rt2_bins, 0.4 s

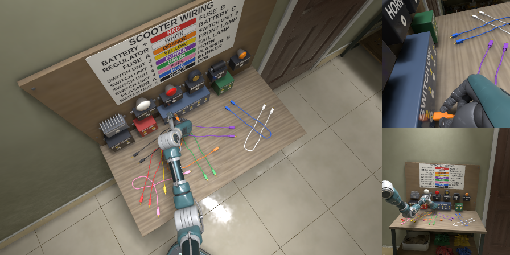R 463 -720 58, 60 -35 -72, -70 -67 -25, 0, tips 10 35 123, 16 55 126, 6 45 63, -10 43 56, -22 42 51. Base. Camera 194 -386 1127, 17 -29 -94, -86 -50 0

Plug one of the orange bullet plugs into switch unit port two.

0 130 128 128 129 128 125 254 129 129 128 128 128 128 128 128 128 128 128 128 128 128 128 128 128 128
